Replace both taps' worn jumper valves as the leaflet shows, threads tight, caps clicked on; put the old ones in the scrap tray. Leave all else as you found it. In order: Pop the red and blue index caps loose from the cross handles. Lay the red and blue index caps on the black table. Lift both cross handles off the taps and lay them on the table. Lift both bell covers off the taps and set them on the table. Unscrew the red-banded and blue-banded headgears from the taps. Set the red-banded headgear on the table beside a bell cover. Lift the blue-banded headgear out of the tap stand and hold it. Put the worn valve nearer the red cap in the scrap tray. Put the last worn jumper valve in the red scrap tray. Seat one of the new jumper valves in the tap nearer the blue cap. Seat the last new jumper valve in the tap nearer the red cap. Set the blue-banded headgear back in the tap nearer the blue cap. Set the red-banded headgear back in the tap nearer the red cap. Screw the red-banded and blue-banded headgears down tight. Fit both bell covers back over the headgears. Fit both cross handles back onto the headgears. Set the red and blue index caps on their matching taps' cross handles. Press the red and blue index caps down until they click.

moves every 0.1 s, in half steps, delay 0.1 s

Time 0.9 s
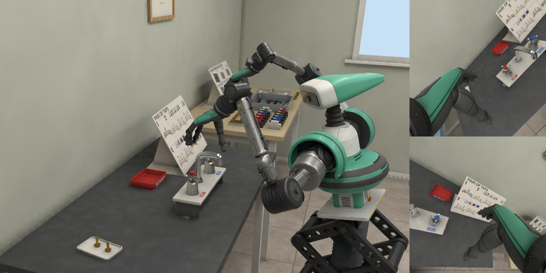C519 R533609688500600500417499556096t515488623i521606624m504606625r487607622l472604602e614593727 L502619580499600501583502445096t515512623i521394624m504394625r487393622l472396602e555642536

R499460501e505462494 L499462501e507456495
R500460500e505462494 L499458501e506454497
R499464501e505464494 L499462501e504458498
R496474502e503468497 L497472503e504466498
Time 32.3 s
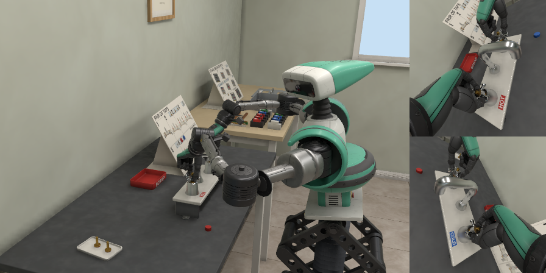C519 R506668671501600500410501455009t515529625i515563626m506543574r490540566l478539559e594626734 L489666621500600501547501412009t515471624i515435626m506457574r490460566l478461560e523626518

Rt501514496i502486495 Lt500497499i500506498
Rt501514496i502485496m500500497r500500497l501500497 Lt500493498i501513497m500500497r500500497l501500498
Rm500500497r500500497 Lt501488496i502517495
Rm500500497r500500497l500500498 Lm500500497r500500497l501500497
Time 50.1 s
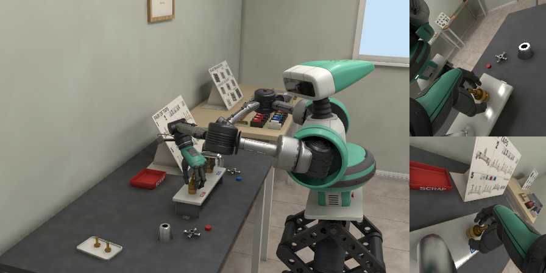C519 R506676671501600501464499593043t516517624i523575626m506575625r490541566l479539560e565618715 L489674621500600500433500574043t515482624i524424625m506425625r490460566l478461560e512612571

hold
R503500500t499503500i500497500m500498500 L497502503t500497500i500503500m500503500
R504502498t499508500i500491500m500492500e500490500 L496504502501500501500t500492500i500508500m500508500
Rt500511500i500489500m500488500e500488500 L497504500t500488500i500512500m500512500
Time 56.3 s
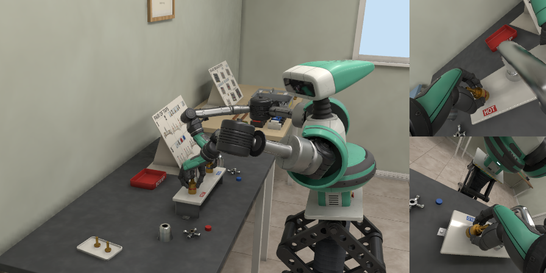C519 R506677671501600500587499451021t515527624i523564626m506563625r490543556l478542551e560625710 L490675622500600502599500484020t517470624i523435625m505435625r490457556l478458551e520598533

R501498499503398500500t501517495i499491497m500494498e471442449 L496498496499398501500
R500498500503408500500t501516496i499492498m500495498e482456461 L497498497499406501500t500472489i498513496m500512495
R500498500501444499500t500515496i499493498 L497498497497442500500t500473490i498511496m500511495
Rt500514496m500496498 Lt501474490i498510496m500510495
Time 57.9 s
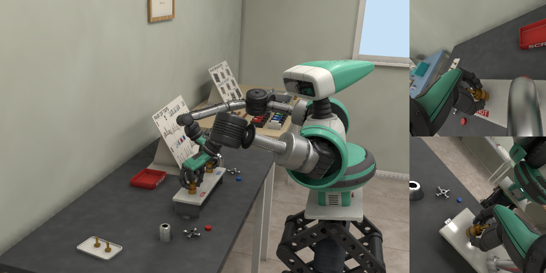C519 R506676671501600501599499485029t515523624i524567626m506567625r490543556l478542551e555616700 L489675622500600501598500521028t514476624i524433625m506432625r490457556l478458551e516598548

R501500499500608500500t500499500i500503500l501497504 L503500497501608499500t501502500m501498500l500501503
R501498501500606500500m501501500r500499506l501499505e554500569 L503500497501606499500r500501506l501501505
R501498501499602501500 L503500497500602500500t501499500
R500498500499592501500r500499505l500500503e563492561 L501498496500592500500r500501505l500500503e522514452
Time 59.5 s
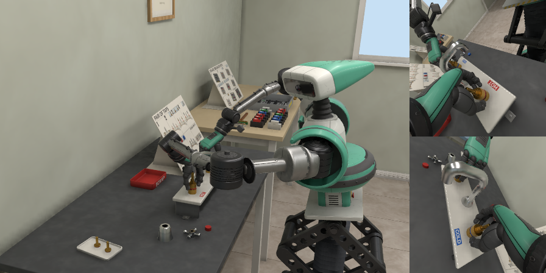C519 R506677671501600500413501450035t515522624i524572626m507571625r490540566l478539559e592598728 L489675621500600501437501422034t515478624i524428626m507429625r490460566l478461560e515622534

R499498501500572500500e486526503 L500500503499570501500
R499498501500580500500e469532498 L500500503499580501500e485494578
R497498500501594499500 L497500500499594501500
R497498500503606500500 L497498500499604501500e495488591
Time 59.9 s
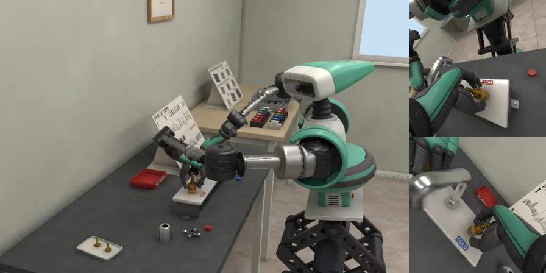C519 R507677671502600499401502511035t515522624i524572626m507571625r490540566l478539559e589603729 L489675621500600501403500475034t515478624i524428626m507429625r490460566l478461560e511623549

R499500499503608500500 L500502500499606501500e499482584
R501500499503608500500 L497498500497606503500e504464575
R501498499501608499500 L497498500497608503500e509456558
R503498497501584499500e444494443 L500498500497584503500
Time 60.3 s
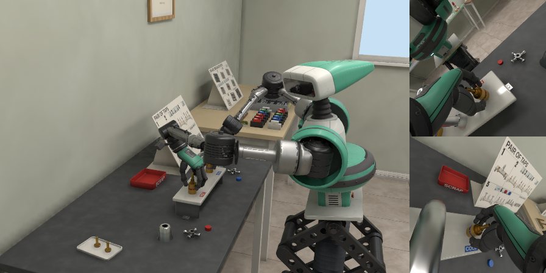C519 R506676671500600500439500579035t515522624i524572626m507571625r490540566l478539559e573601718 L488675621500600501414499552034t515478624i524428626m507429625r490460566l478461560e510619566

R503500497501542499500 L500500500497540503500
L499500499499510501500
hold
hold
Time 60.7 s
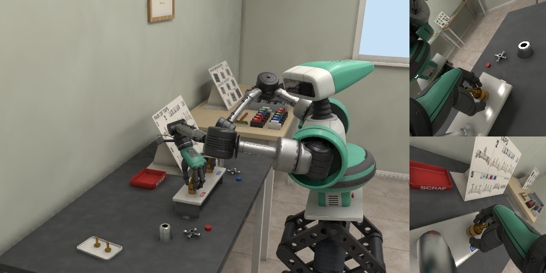C519 R506676671500600500464500593035t515522624i524572626m507571625r490540566l478539559e566600710 L488675621500600501432499574034t515478624i524428626m507429625r490460566l478461560e511615571

hold
hold
R500500500
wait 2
R499500501500498500500t500503500i500495499m500497500 L500498500500498500500t500498501i500504500m500502501
R499498501500496500500t500505500i500493499m500495500 L500498500500496500500t500496501i500506500m500504501
R500498503500494500500i500494500m500495500 L500498500500494500500t500496500i500506500m500505500e501494501
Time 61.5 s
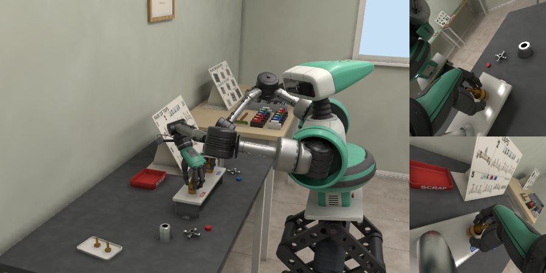C519 R506676671500600500463500593033t515522624i524570626m507571625r490540566l478539559e566600710 L488675621499600501432499573033t515478624i524429626m507429625r490460566l478461560e511615571

R501498501500492500500t500504500i500496500m500495500 L500500500500492500500t500494500i500505500m500506500
R500500500500490500500t500499500i499500500m500499500 L500498500500490500500t500494499i499504499m499504499
R500500500500480500500t502518495i498491497m499492496r500500499l501500499 L500500500500480500500t502480494i498510497m499511496r500500498l501499498
R500500500500446500500t504535485i497482493m499483492r500500497l501500497 L500500500500446500500t503469487i497516494m499516492r500500497
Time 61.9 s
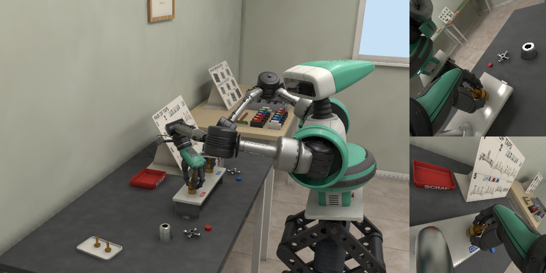C519 R506676671501600500458500591026t515525624i524566626m507566626r490540566l478539559e567600711 L488675621499600500428499569024t515473625i524434626m507432626r490460566l478461560e511614570

R500500500500412500500t506546476i497475490m499478489e560498553 L501498499501412501500t503472489i498515495l501499497e494508459
R501498501500396500500r500500497l501500497 L503498500501396501500t503475491m499516494r500500497
R501498501499394501500t505545475m499478489r500500497e582512562 L504498501501394499500t502480493i498512496m500514495r500500497l500500498e499502425
R501500501499394501500t504541479i495480492m498479490l500500498 L503498500501396499500t502478492m500515495l500500498
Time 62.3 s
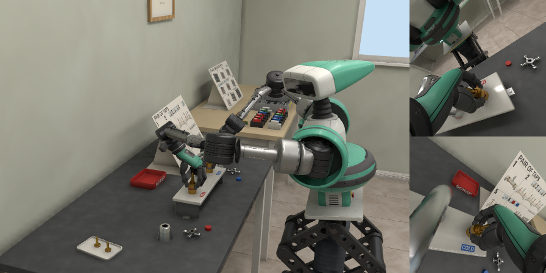C519 R506677671502600501411501545020t516529624i526563625m508565625r490540562l479539556e577600721 L489675621499600500400499509020t516470624i525436625m506433625r490460562l479460556e510616562

R500500500499398501500t503536484i495484494m496482492r500500497l500500498 L501498501501398499500t500483494i498509497m500511496r500500497l500500498e511496406
R500500503499408499500t504528489i495487496m495485494l500500498 L501498501503408500500t500483495l500499498
R499500504499420499500t503520493i497491497m499489496r500501497l500501498 L501498501503420500500t500484495i498508498m499510496r500500497l500499498
R499500504499426501500t502515496i498492498m500492498r500501497l500501498 L500498500501424499500t500485496i498507498m500509497l500499498e521488430
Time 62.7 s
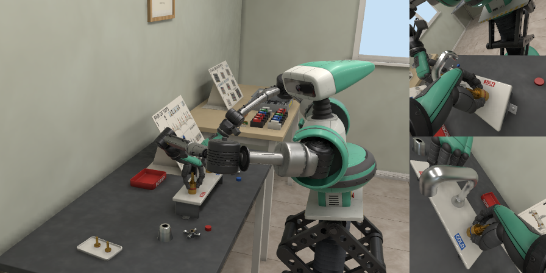C519 R506677671502600501402502482021t515529624i524564625m506566625r490540559l479540554e591604730 L489675621500600500415500447021t516471624i524436625m506433626r491460559l479460554e512616544

R497500503497426503500t500514496i499493498m500493498e506538511 L500498500500426500500r499499498l500499498
R497500503497426500500t500518495i499490497m500491497r500501499l500501499e493564510 L500500500500426500500
R497500503499424499500t500519494l500501499e480574504 L500500500501424501500t501482494i499509497m499510496
R497502503499416499500t500524492i498487496m500489496r499501499e466566493 L499500499501416501500t501486496i499507498m499509497r500499499l500500499
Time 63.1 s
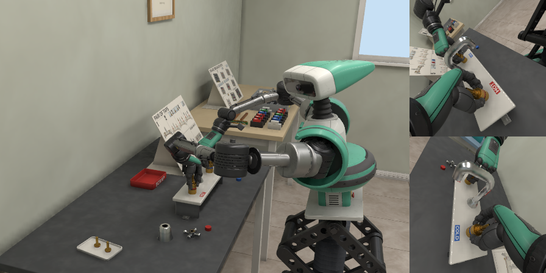C519 R506677671501600501431502428022t517528624i525565625m506565625r490541557l478541551e592612732 L490675621500600500463500407021t515471624i524436625m507433626r490459557l478458552e517613530

R499500501499408499500t500527490i497486495m500487495r499501499 L497500500500408500500t501483495i498508498m499510496e530456465
R500500500499414499500t500528489i497485495m499487494r500501499 L497498500500416500500t502479493i498510497m499513495r500498499e526440483
R500500500499426499500 L499498499501428501500t502477492i498512497m499514495
R500500500499432499500t500527490 L499500499500434500500i498512496e514454505
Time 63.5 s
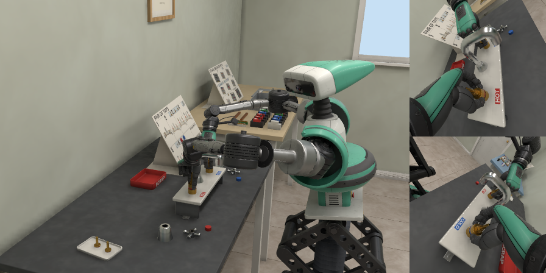C519 R506677671501600501487501401021t517529624i524565625m506565625r490542556l478542551e583622729 L490675621501600501524501403021t515470624i524436625m506433626r490457556l478458551e523604523

R499500499499432499500t499526490 L499500499499432499500t501478492e503484506
R499500499501430499500 L499500499499430499500t501479493e493512505
R499500499501430499500t499524492i497487496m501488496 L497500500499428501500t501481494i498510497m500513495e483532506
R500500497501420499500t499522492m501489496e441494446 L496500499499418501500e475532524
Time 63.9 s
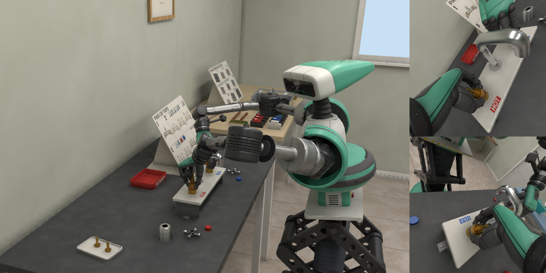C519 R506677671501600500538500408021t516529624i524565625m505565625r490543556l478542551e572624722 L490675622501600501568500426020t515470624i524436625m506433626r490457556l478458551e524600523

R500500497501404499500t499521493i498488496 L496500499500402500500t501482494i498509497m500512495
R500500497501394499500t499520493m500490496e441492429 L496500499500394500500t500483495m500511496
R500500497501392499500i499489496e454474432 L497500500499392501500t500484495i498508497
R500500497503392500500t499520494i498490497e462456438 L497498500499392501500t500483495i498508498
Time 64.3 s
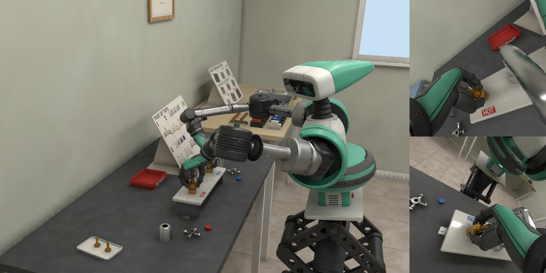C519 R506676671501600500585499447022t515528624i524564625m506565625r490543556l478542551e560623709 L490675622501600502598500480021t515471624i524436625m506434626r490457556l478458551e518602533

R500500497503392500500t500523492i498488496m500489495e473458450 L497498500499392499500t500482494e478494603
R500500497501420499500t500527490i497486496m500487495 L499498499499420499500t500480494e492490577
R500500497501464499500t501528490 L501498499499464501500
Rt501530489i497485495m499486495 Lt500485496i499506498m500509497
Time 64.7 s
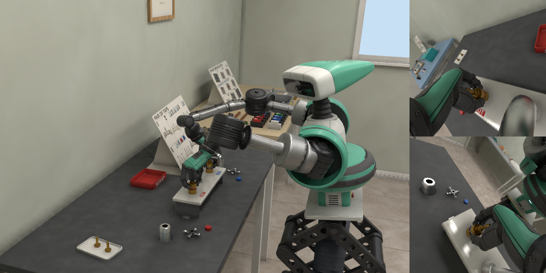C519 R506676671501600500598499519022t515528624i524564625m507565625r490543556l478542551e554615699 L489675622500600502585499553021t514471624i524437625m506434626r490457556l478458551e514600553

Rt501529489m499486494 Lt501484495i499507498
Rt501526490i498486495m499488495
R501500499t500513497i499493498m500494498 Lt500492498i499503499m500504498
R501500499500504500500t501500500i500501500m501500500 L501498499500504500500t499500500i499500500m499500500
R501500499500510500500t500499500m501501500 L501498499501512499500t500501500i500499500m500499500
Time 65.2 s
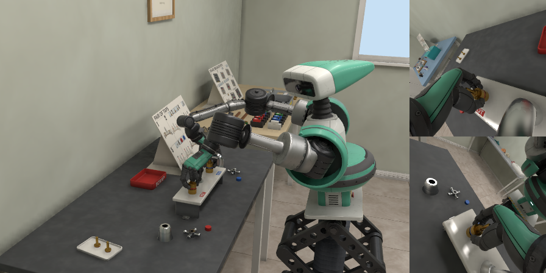C519 R506676671501600501598499519022t514527624i524564625m506565625r490543556l478542551e554615698 L489675622499600501584500554022t514472624i524436625m507433626r490457556l478458551e514600555

R500500500500516500500t500499500i500502500m500502500 L503498497501520499500t500501500i500498500m500498500
R500500500500542500500t500499500i500502500m500502500 L503500497500544500500t500502500i500498500m500498500
R501500499500580500500t500497500i499503500m500503500e515506528 L501500499500578500500t499503500i500497500m500497500e513496430
R503500500500602500500t500496500i499505500m500505500r500498503l500499501 L501500499500602500500t500505500i500494500m500497500r500501502l500501501
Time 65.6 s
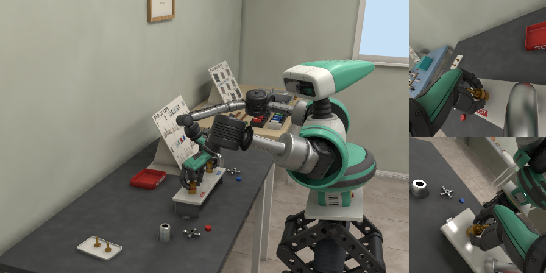C519 R506676671501600501600499495027t515525624i524567625m506568625r490543556l478542551e554616700 L489675622500600502595500531027t514475624i524434626m506431626r490457556l478458551e515600550

R501498501500606500500m500503500r500498506l501498505 L503500497500610500500t500503500i500495500m500498499r500502506l501502505e527514397
R501498501500606500500i500502500r500499505l500499504 L504498496500608500500r500501504l500501504
R500496500499604501500r500500503l500499503e561494570 L503498497501606501500t501500500r500503504l501501506e534520417
R501498501499596501500r500500502l500500502 L501498499503598500500r500502504
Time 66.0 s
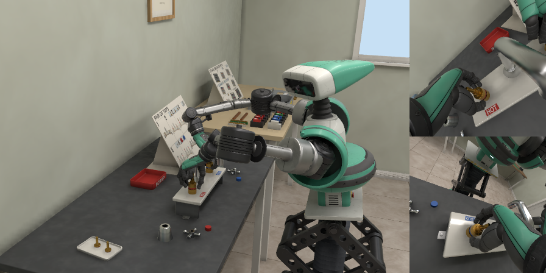C519 R506677671502600502566500425035t515522624i524572625m506572625r490541561l478540555e562618711 L489675621501600500589499454035t514478624i524428626m506428625r490459561l478460555e520602530

R501498501499586501500r500500502 L500498497503586500500l501501504
R500498500499578501500r500500502l501500502e560490547 L499498499503578500500
R500498500499574501500r500500502 L499498501503576500500r500500502e500530489
R501498501499574501500r500500502l500500502 L499498501503576500500r500499501e493554490
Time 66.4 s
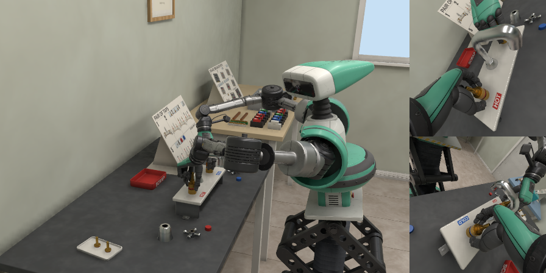C519 R506676671502600501509501400035t515522624i524572625m506572625r490541564l479540557e574616723 L489675621501600500545500411035t515478624i524428626m506428625r490461564l479461559e524605521

R501500501499574501500r500500502l500500502 L500500500503574500500r500499501e486570501
R501500499500580500500 L500498500503580500500e481574515
R501498499500588500500 L497498500500588500500
R501498499500586503500e540442504 L499500501500588500500
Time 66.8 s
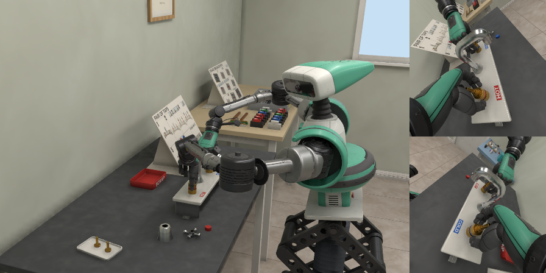C519 R506677671502600501452502412035t515522624i524572625m506572625r490541566l479539559e586612730 L489674621500600500488500401035t515478624i524428626m506428625r490460566l479461560e521618522

R501498499499576501500 L500500503501578499500
R501498499500568500500 L500500500501568499500
R501502499501566499500e501470490 L499502499500566500500
R501500499501568499500e500498500 L497500500499568501500
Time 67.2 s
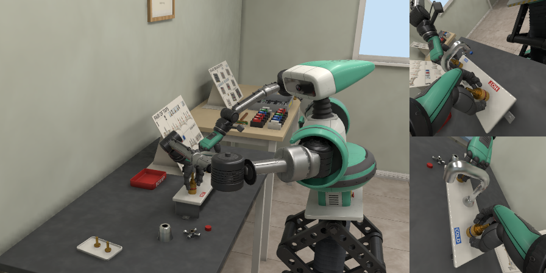C519 R506677671502600500413502451035t515522624i524572625m506572625r490541566l479539559e592600729 L489675621501600501436501423035t515478624i524428626m506428625r490460566l479461560e515623533

R500498500500572500500e492526506 L497498503499572501500
R499498501501578501500e476538502 L499498504499578501500e483490577
R499498501501592501500 L499498501499590501500
R499498499501604501500 L497500500499602501500e494488592
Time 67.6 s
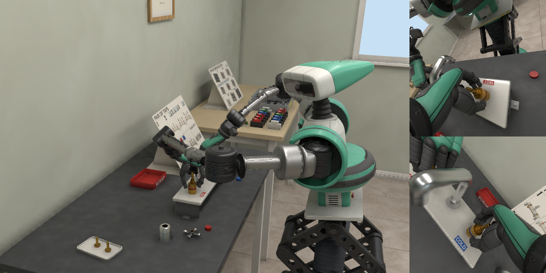C519 R506677671502600500400502497035t515522624i524572625m506572625r490541566l479539559e590604729 L489675621500600501408501462035t515478624i524428626m506428625r490460566l479461560e511624547

R497498497501608501500 L497500500499606501500e499478589
R500498497501608499500 L499500501497606503500e506460576
R501500499501608499500 L499500501497608503500e509456560
R501500499503596497500e432496435 L497498500497594503500
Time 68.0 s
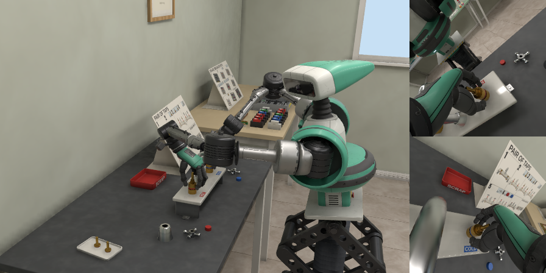C519 R506676671500600499434501575035t515522624i524572625m506572625r490541566l479539559e574602719 L489675621500600501412500547035t515478624i524428626m506428625r490460566l479461560e510619565

R501498499503556497500 L499498499499554501500
L500498497499518501500
R503500500
hold
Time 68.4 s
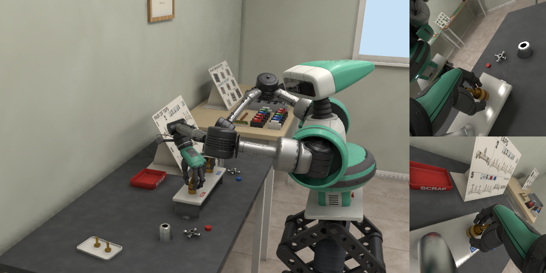C519 R506676671500600501464500593035t515522624i524572625m506572625r490541566l479539559e565601711 L488675621500600501433499574035t515478624i524428626m506428625r490460566l479461560e511615571

Rt500504500i500496500m500496500 Lt500496500i500505500m500504500
R501500499500496500500t500505500i500495500m500495500 L499500499500496500500t500495500i500506500m500505500
R503498500500494500500i500495500m500495500 L499500499500494500500t500495500i500506500m500505500
R501498501500494500500t500504500i500495500m500495500 L499500499500494500500t500496500i500504500m501500500
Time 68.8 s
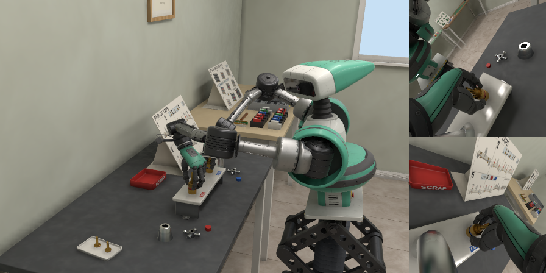C519 R506676671500600501462500592027t515526624i524568626m506568625r490541566l479539559e566601711 L488675621500600500431500573027t515474624i524433626m506431625r490460566l479461560e511615571

R500498500500494500500t500504500i500499500 L500500500501492501500t500494499i499504499m500504499
R501500499500490500500t500503499i499497499m500498499 L500500500501488501500t502478492i498512496m499512495r500500498l500499498
R501500499499474499500t502521493i498488496m500490495r500500498l500500498 L500500500500474500500t504466485i497518493m499519492r500500497l501500497
R500500500499438499500t504536484i497480493m499482491r500500497e541496538 L501498499500438500500t504472488i498515494m499516493r500500497l501500497e496504480
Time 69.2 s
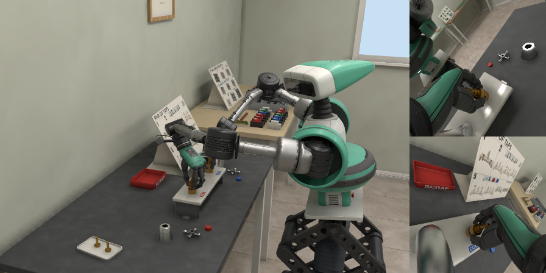C519 R506676671501600501455500589024t515528624i524567626m506566626r490541566l479539559e567601712 L488675621499600501426499567021t515470624i524436625m506432625r490460565l479461558e511615570

R500500500500408500500t505540480i497477491m499479490l501500497 L501498499500408500500t504472489i497516495m500517494r500500497l501500497
R501498501499396501500t505541479i497477491m499479490r500500497e577508564 L503498500500396500500r500500497e496508436
R500498500499394501500t505540480r500500497l501501498 L503498500500394500500t504471488i497517494r500500497l500500498
R500500500499394501500t504536483i497479492m500480491l500500498e577518549 L503498500503396500500t503474490i498515495m499515494r500500497l500500498e504498411
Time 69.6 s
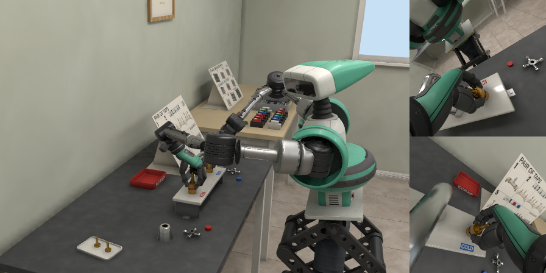C519 R506676671502600500409501542020t515530624i524565625m505565625r490541562l479540556e579601722 L489675621499600499400499506021t515470624i524436625m506433625r490460561l479461555e510617562

R499500501500398500500t504530487i497482494m500483493r499500497l500500498 L503498500503400500500t502478493i498513496m499512496l500500498
R500500500499410499500t504526491i498486496m500487495l500500498 L503498500501408499500t501481493i498511496m500511496r500499498l500499498
R500500500497420500500t503521493i498488497m499489496r500501497l500501498 L501500501501418499500t500484495i498509497m500509497l500499498e520494423
R500500500499424501500t503516495i498491497m500492497l500501498 L500500500501424501500t500485496i498508498m500507498r499499499
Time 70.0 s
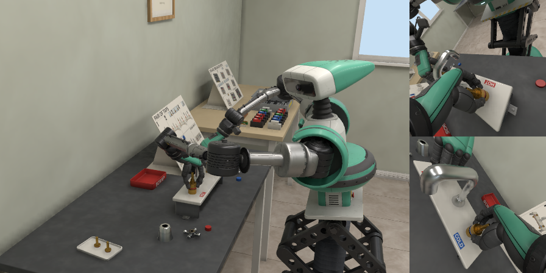C519 R506676671502600501404502472021t514529624i524565625m506565625r490540559l479540553e591605731 L489674621500600500421500438021t516471624i524436625m506433625r491460558l479460553e512617543

R500500500499424501500t502513496i498493498m500493498r500501498l500501498e500538508 L500498500501426501500t500484495r499499499l500499499e526484434
R499500501499424501500r500501498e490560507 L500500500501426499500t501481494i498510497m500509497
R499500501500422500500t502518495i499490497m500491497l500501499e477568501 L500500500500424500500t501482494i499509497r500499499l500499499
R500500500500416500500t503525492i498487496m500488495r499501499 L499500499501418501500t501483495m500509497r500499499
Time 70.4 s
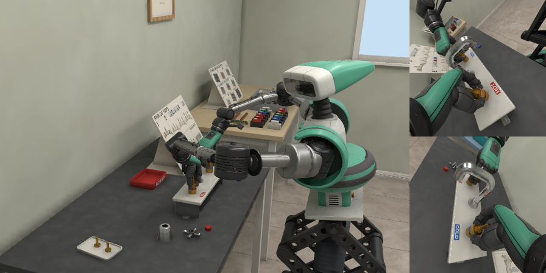C519 R506676671502600500434501425022t515528624i524565625m506565625r490542556l478541551e592613732 L490674621501600500466500406021t515471624i524436625m506433625r490459557l478459551e517614529

R500500500500414500500t503528489i498484495m500487494 L499500499501414501500t502480494i498510497m500510496r500498499e531454466
R500500500500420500500 L499498499500420500500t502477492i497512496m499512495
R500500500500428500500t502527490i498485495r500501500 L499498499500428500500t503474490i497513495m499514494
R501500499500430500500t502525491m500487495 L499500499500432500500e511462502
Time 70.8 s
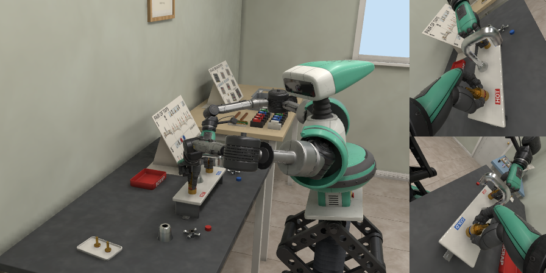C519 R506676671502600500489500401021t515529624i524565625m506565625r490542556l478542551e582621729 L490674621501600501525501403021t515470624i524436625m506433625r490457556l478458551e523605522

R501500499500428500500t502523492i498487496m500488495 L499500499500430500500t503474490i498514495e500496503
R501500499500426500500t502521493i498488496m500489496 L499500501500424500500t503472489i497516495m500515494e489520506
R501500499501422499500t502519494i498489497m500490496 L497500500500420500500t503473489e482522516
R501500499503412500500t502518494i498490497m500491496e438490440 L497498500499410501500t502474490i497515495
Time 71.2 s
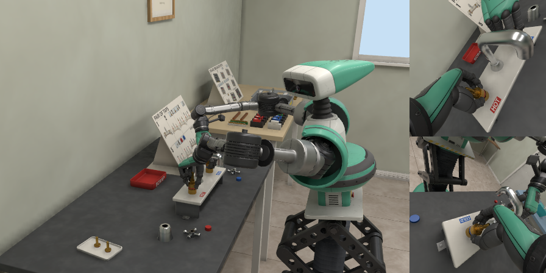C519 R506676671501600500542499409021t514529624i524565625m506565625r490543556l478542551e571623721 L490674622501600502571501430020t515470624i524436625m506433625r490457556l478458551e524603522

R501500499501400501500t502517495m500492497 L496500502499398501500t502475491i498514495m500514495
R501500499500394500500i498491497e446486431 L496498502500392500500t501477491m500513495
R501500499501392499500t502521494i498490497m500491497e456470435 L496498502500392500500t501477492i498512496m500511496
R499500499503392500500t502523493i498489497e465456440 L496498502500392500500t501478493i498511497
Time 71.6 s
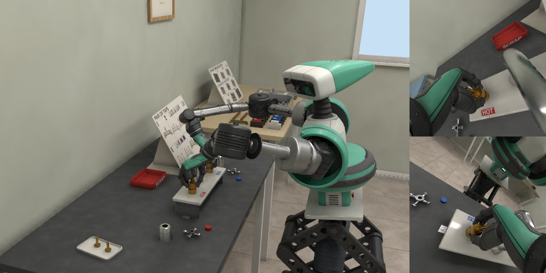C519 R506676671501600499593499462022t515528624i524564625m506564625r490543556l478542551e558621707 L489674622500600502600500498021t515471624i525437625m506434625r490457556l478458551e518602536

R500500500503400500500t502525492m500490496e480458457 L499498501499398499500t502478493i498509497m499510496e483492598
R500500500503436500500t502523492i498488496 L500498500497436500500t502479493
Rt502521493i498489496m500490496 Lt503480494m500509497
R500500500501496501500t501520493m500491496 L500498500500496500500i498508498
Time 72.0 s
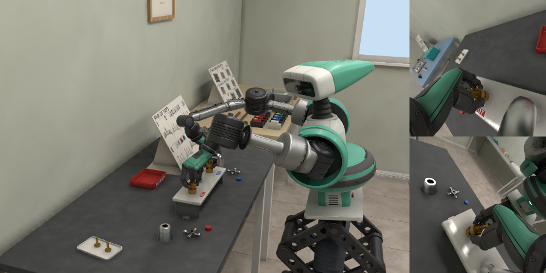C519 R506676671502600500598498520021t515528624i524565625m506564625r490543556l478542551e553614698 L489674622499600501585500553021t514472624i524437625m506434625r490457556l478458551e514600554

Rt501519494i498490497 Lt503479493i498509497m500510496
Rt501521493i498489497
Rt501517495i499491498m500492497 Lt502484495i499507498m500507497
R501500501500502500500t500506499i500497499m500497499 L501498499500504500500t501495499i500502499m500503499
R501500501500506500500t500499500i500501500m500501500 L501498499500506500500t500501500i500499500m500499500
